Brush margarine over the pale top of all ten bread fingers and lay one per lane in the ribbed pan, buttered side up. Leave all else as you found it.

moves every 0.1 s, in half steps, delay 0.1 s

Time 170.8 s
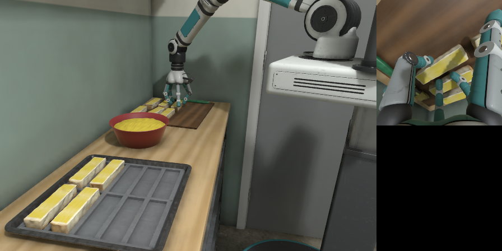C520 R488589567500600500402501521050t500467646i611464631m519527646r480527646l387464629e543462510

R501506498t500508500m495493500r505493500
R501502498t500502500m498496500r502496500
Rt500503499i501500499m498497499r502497499l502500502
Rt500504498i497501502m498497498r502497498l505501505
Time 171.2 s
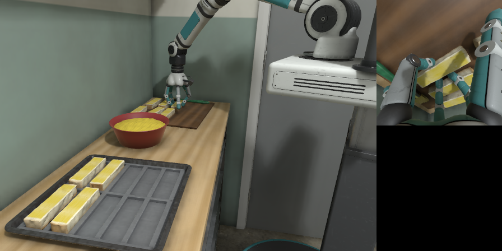C520 R488590567500600500402500521038t500473646i610464631m516522646r484522646l388464630e543463510

Rt500505498i495502504l506502505
R501492498i496501504l506502505
R501468498l506502505
R501438498t500503499i500500499l506502505
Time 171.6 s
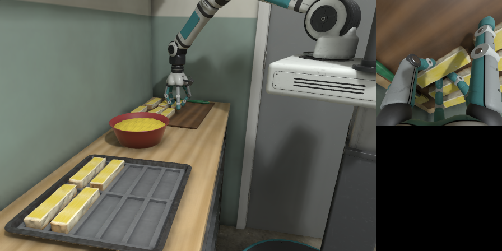C520 R488586567500600500402500521036t500474645i604466637m515521646r484521646l395466636e544462510

R503410497i499501501r502498499
R502400491i496502503l501500500
R497420466i495502503
R492450438i498500501m498498499
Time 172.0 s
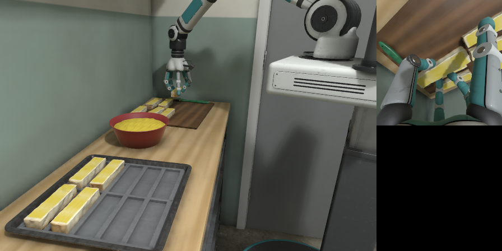C520 R488569564500600500402500521035t500475645i600468639m515521646r485521646l400467640e547449504

R487476413i498500501
R484492398i496501502
R485500391i496501502
R485502391i497501502
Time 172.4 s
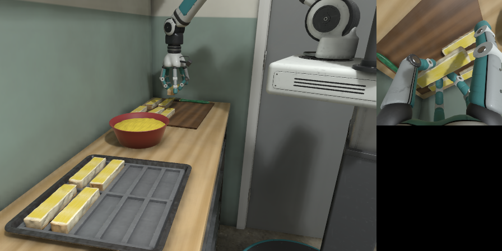C520 R484567543500600500402500521035t500475645i596468641m515521645r485521645l402468641e547440494

R485502391
R486502392
R485500393499498502500
R485500393
